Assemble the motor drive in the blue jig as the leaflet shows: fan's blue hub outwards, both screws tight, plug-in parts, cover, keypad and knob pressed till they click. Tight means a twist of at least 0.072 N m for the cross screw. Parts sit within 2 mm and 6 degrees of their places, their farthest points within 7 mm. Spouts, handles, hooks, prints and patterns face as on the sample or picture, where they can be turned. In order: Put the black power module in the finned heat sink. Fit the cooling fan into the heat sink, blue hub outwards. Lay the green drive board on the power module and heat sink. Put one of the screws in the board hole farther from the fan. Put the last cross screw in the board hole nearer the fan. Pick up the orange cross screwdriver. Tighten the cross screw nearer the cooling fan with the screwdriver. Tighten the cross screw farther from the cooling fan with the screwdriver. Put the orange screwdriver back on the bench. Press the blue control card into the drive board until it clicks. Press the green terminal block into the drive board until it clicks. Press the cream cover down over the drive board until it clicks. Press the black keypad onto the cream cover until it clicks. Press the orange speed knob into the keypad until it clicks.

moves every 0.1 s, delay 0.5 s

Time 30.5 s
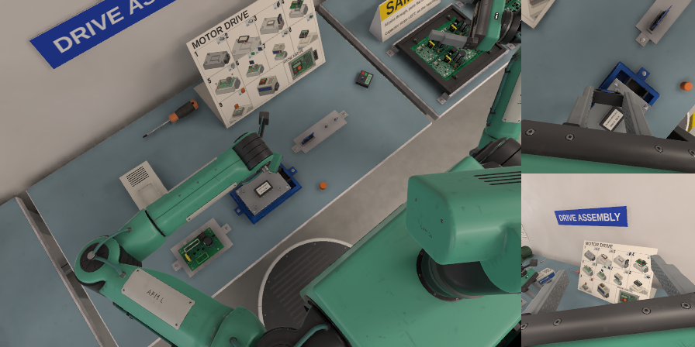C570 R600664407406507533533496594110e657737336 L505739347513594531590502456039e428688269

L516512495501515500500
L512514496500511500500
L506513497500506500500
L502507498
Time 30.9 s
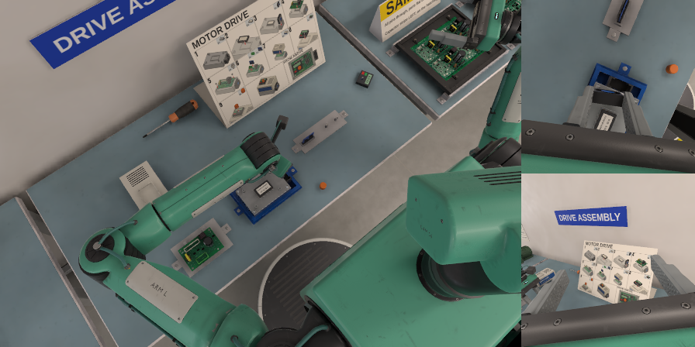C570 R600664407406507533533496594110e657737336 L513742346521594526575501433039e430688273

hold
hold
L500502498
L500506498500501500500
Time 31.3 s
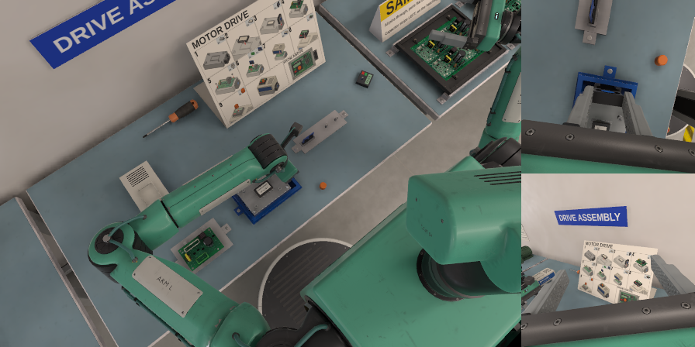C570 R600664407406507533533496594110e657737336 L518748345525594522563501422039e433690275

L500506499
L500504499
hold
hold
hold
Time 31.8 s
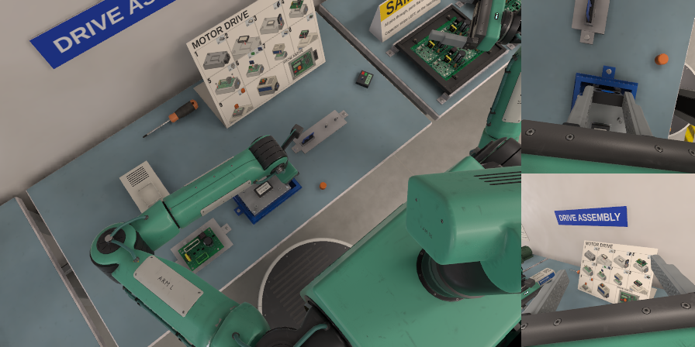C570 R600664407406507533533496594110e657737336 L519749345525594522562501422039e433691275

L500504499
L500509499
L500511498
L500511498
